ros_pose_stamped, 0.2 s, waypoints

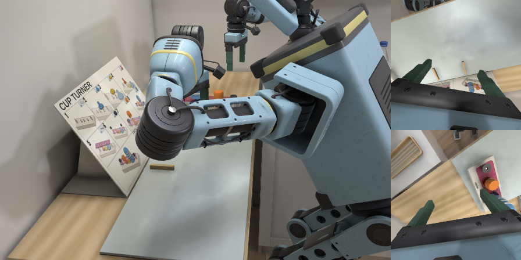R 440 -210 1024, 1 1 -100, -6 100 1, 110. L 336 279 1026, 1 0 -100, 10 99 1, 110. Base. Camera -178 1049 1452, 49 -75 -45, -85 -53 -5
right_pose: {position: {x: 0.4403, y: -0.2103, z: 1.0237}, orientation: {x: -0.028, y: 1.000, z: 0.005, w: 0.004}}
right_gripper: {position: 0.1097}
left_pose: {position: {x: 0.3356, y: 0.2793, z: 1.0256}, orientation: {x: 0.050, y: 0.999, z: 0.002, w: 0.006}}
left_gripper: {position: 0.1098}
base: {forward: 0.0000, left: 0.0000, turn_left: 0.000}

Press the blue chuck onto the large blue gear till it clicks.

right_pose: {position: {x: 0.4343, y: -0.2199, z: 1.0227}, orientation: {x: -0.028, y: 1.000, z: 0.003, w: 0.000}}
left_pose: {position: {x: 0.3357, y: 0.2796, z: 1.0253}, orientation: {x: 0.050, y: 0.999, z: 0.003, w: 0.006}}
base: {forward: 0.0001, left: -0.0001, turn_left: 0.000}
